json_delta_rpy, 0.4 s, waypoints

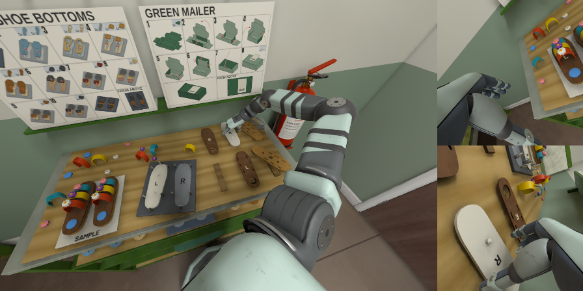R 482 -466 923, 29 -12 -95, 39 92 0, 55, tips 13 -7 104, 12 85 105, 6 37 62, -9 34 56. L 448 356 1106, 0 0 -100, -100 0 0, 81, tips 13 10 103, 18 -89 104, 3 -89 105, -11 -90 102. Base. Head -41 49. Camera 112 -53 1454, 49 -43 -76, -66 -75 0

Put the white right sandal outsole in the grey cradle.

{"right": {"position": {"x": 13.0, "y": -5.0, "z": -17.8}, "grip": 0.59, "thumb": {"thumb_x": 0.0, "thumb_y": 5.0, "thumb_z": 0.0}, "index": {"index_x": 0.0, "index_y": -5.0, "index_z": 0.0}, "middle": {"middle_x": 0.0, "middle_y": 0.0, "middle_z": 0.1}, "ring": {"ring_x": 0.0, "ring_y": 0.0, "ring_z": -0.6}}, "left": {"position": {"x": 0.3, "y": 0.0, "z": -0.1}, "rotation": {"roll": -0.1, "pitch": -0.1, "yaw": 0.0}}, "base": {"forward": -0.1, "left": 0.1, "turn_left": 0.0}}
